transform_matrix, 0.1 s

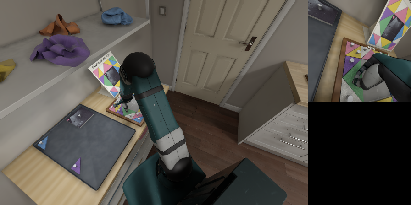R 571 -9 41, -24 4 -97, 97 -8 -24, 3, tips 15 34 124, 16 59 126, 7 44 69. Base. Camera 4 129 769, 54 -37 -76, -56 -83 0
matrix: 0.089 0.967 -0.238 0.571 0.996 -0.083 0.038 -0.009 0.017 -0.240 -0.971 0.041; gripper: 0.003; thumb: 0.015 0.034 0.124; index: 0.016 0.059 0.126; middle: 0.007 0.044 0.069
base: 0.000 0.000 0.000

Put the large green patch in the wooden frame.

matrix: 0.090 0.967 -0.239 0.571 0.996 -0.083 0.036 -0.009 0.015 -0.241 -0.970 0.040; gripper: 0.006; thumb: 0.015 0.030 0.124; index: 0.016 0.063 0.126
